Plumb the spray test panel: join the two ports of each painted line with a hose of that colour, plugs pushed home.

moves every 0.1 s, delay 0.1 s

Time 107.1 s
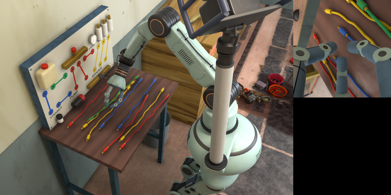C544 R455760496466566433531575558020t500482647i515509647m485509647e517649508

R498518495
R498511498
hold
hold
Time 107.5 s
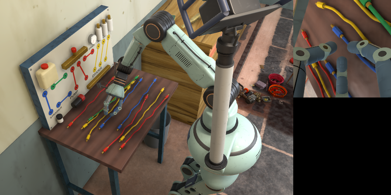C544 R454767493467567434530574560020t500482647i515509647m485509647e514652509

R500500500
hold
hold
R499501497
R498503493
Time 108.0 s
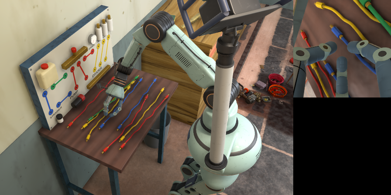C544 R454768493467567434530574560020t500482647i515509647m485509647e514652509

R496506489
R494508485
R494509483
R494509484500501500500
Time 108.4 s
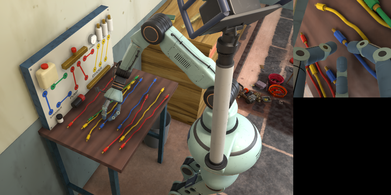C544 R452771487467567434530574560020t500482647i515509647m485509647e511654506

R496509489
R498508495
R499507498
R499505499
